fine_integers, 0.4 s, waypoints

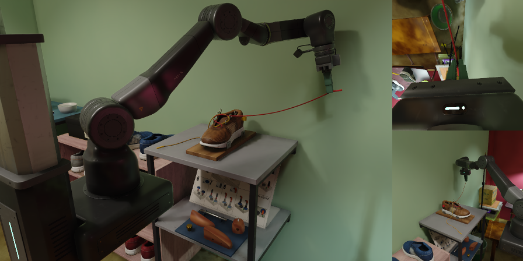R 689 -418 1048, 1 -24 -97, 100 8 -1, 5. Base. Camera -422 -623 1253, 78 54 -32, 57 -82 -3
68943,-41776,104821,20016,21796,-2459,489,0,0,0

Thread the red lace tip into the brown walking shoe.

65535,-36170,103722,26241,15485,-2338,41,-11,-9,1
